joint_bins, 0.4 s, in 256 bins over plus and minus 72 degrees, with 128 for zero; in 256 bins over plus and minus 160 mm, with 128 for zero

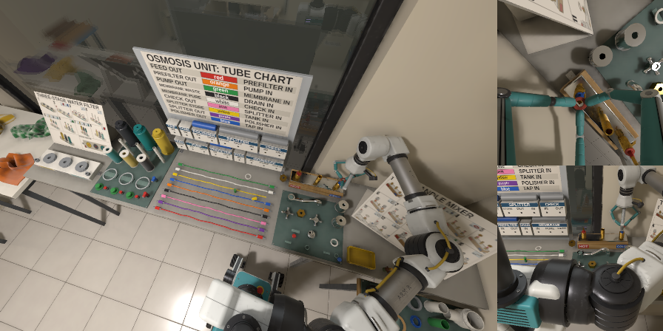R joints 96 41 -88 68 -90 94 91, 659 -243 91, 0 0 -100, -44 90 0, 18, tips 0 -15 165, 14 9 166, -13 7 167. Torso joints 309. Base. Camera 101 16 972, 47 19 -86, 36 -93 -1

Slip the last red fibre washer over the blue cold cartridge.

127 128 128 128 128 127 128 5 128 128 128 128 128 128 128 128 127 128 128 128 128
